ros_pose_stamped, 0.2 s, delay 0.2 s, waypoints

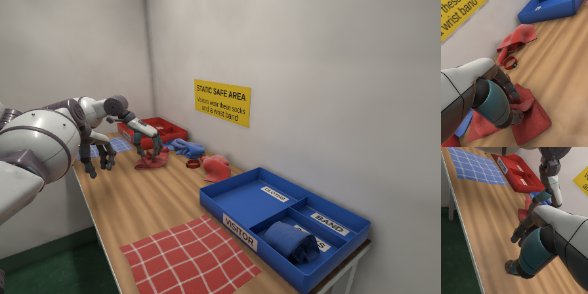R 469 -5 92, 0 0 -100, 73 68 0, 42, tips 21 26 153, 30 89 155, 6 89 155. L 689 118 53, 1 -1 -100, -86 51 -1, 25, tips 21 -33 153, 29 -78 155, 5 -79 155. Base. Camera 382 -884 477, 54 76 -36, 82 -57 1
right_pose: {position: {x: 0.4690, y: -0.0048, z: 0.0923}, orientation: {x: -0.398, y: -0.917, z: -0.001, w: 0.000}}
right_gripper: {position: 0.0423}
right_thumb: {thumb_x: 0.0209, thumb_y: 0.0265, thumb_z: 0.1533}
right_index: {index_x: 0.0296, index_y: 0.0890, index_z: 0.1545}
right_middle: {middle_x: 0.0060, middle_y: 0.0894, middle_z: 0.1548}
left_pose: {position: {x: 0.6894, y: 0.1180, z: 0.0526}, orientation: {x: -0.492, y: 0.870, z: -0.006, w: 0.004}}
left_gripper: {position: 0.0248}
left_thumb: {thumb_x: 0.0211, thumb_y: -0.0333, thumb_z: 0.1533}
left_index: {index_x: 0.0294, index_y: -0.0785, index_z: 0.1548}
left_middle: {middle_x: 0.0055, middle_y: -0.0786, middle_z: 0.1545}
base: {forward: 0.0000, left: 0.0000, turn_left: 0.000}

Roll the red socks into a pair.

right_pose: {position: {x: 0.4689, y: -0.0048, z: 0.0917}, orientation: {x: -0.398, y: -0.917, z: -0.001, w: 0.000}}
right_gripper: {position: 0.0425}
right_thumb: {thumb_x: 0.0209, thumb_y: 0.0264, thumb_z: 0.1532}
right_index: {index_x: 0.0296, index_y: 0.0897, index_z: 0.1545}
right_middle: {middle_x: 0.0060, middle_y: 0.0879, middle_z: 0.1539}
left_pose: {position: {x: 0.6815, y: 0.1219, z: 0.0553}, orientation: {x: -0.493, y: 0.870, z: -0.017, w: 0.006}}
left_gripper: {position: 0.0000}
left_thumb: {thumb_x: 0.0232, thumb_y: -0.0542, thumb_z: 0.1484}
left_index: {index_x: 0.0294, index_y: -0.0612, index_z: 0.1508}
left_middle: {middle_x: 0.0065, middle_y: -0.0683, middle_z: 0.1525}
base: {forward: 0.0002, left: 0.0001, turn_left: 0.000}
